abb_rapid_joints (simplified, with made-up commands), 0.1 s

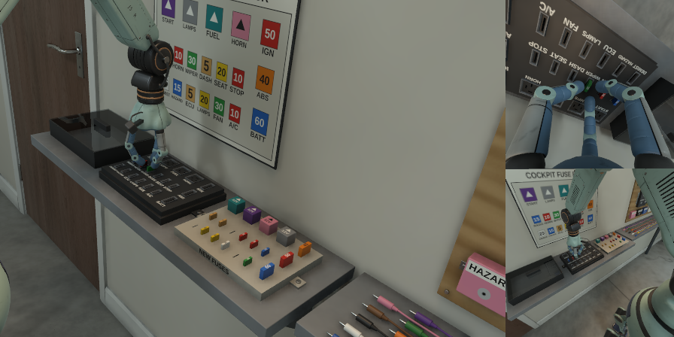R joints 4 28 106 1 38 -79, 469 -35 61, 0 0 -100, 27 96 0, 21, tips 0 -18 146, 16 10 146, -16 9 147. Torso joints 284. Base. Camera -297 -698 552, 80 40 -44, 49 -86 11
MoveAbsJ [4.2,28.5,106.2,0.8,37.9,-79.0], v10, fine, tool0;
g_MoveTo 20.9;
Set_thumb [0.0,-18.5,146.3];
Set_index [16.2,9.6,146.3];
Set_middle [-15.6,9.1,146.6];
Set_torso [283.7];
Set_base [0.0,0.0,0.0];

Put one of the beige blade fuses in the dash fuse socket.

MoveAbsJ [4.3,27.8,106.1,0.8,38.8,-79.2], v60, fine, tool0;
g_MoveTo 21.5;
Set_thumb [0.0,-19.0,146.5];
Set_index [16.2,9.5,146.5];
Set_middle [-15.3,9.4,146.3];
Set_base [0.0,-0.1,0.0];
